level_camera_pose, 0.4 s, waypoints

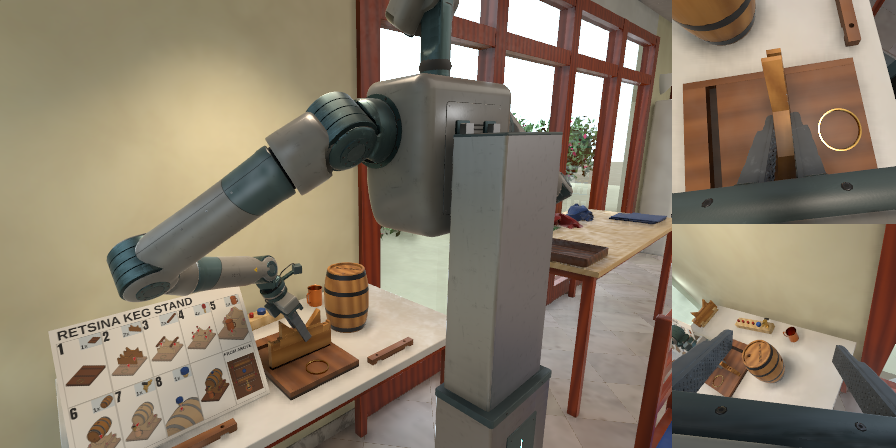R 324 47 1370, -80 59 13, 43 40 81, 128. L -109 549 1010, 37 88 29, 62 0 -79, 18. Base. Camera 636, -1 21 98, 100 3 0
R581512592420559513543540581128 L473637503537588529562500421018 B500500500

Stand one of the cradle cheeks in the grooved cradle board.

L473639502537588529562500421000
